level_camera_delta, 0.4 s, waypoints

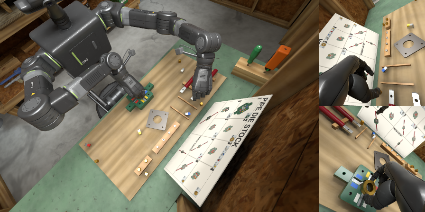R -180 672 377, -10 99 7, 76 12 -64, 22, tips 15 21 124, 15 70 125, 6 45 63, -10 42 56, -22 42 51. L 101 613 326, 0 100 0, 17 0 99, 22, tips 15 -21 125, 15 -72 126, 6 -44 75, -10 -40 67, -22 -39 60. Base. Camera 742, -9 91 40, 99 10 0

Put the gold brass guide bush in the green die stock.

R503504497499500501485t501515497i502487497m500500500r500500500l500500500 L500500500500500500501t500500500i499500500m500500500r500500500l500501501 B500500500
